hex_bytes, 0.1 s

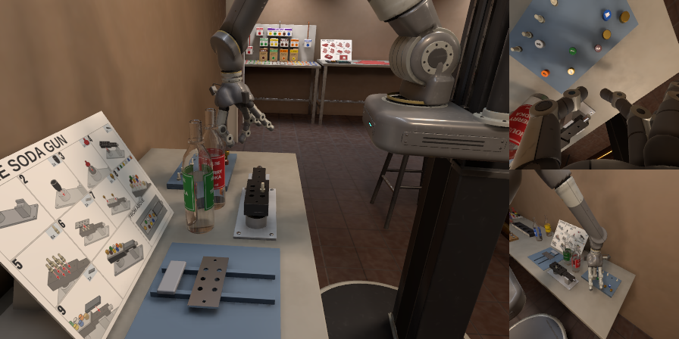R -50 319 1012, 7 100 5, 74 -9 67, 21, tips 0 -24 176, 30 124 157, 0 21 178, -30 122 159. Base. Camera 451, 1 39 92, 100 -2 0

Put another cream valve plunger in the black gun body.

9217FB84C800800800DC9800800800800800800800800800800800800800800800
